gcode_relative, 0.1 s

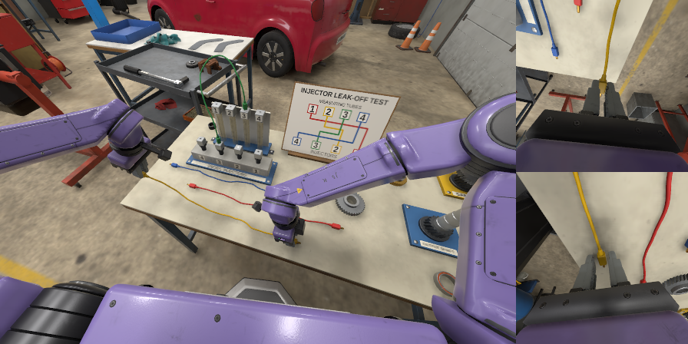R 306 -77 27, -7 -26 -96, 97 -24 0, 26. L 419 406 156, 6 33 -94, -98 19 0, 14. Base. Camera 125 8 584, 61 6 -79, 10 -99 0

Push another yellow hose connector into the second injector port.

T1 G91 G1 X-0.2 Y-0.1 Z-0.5
T2 G91 G1 X0.0 Y0.0 Z0.0 A0.0 B0.0 C0.0 S0.0
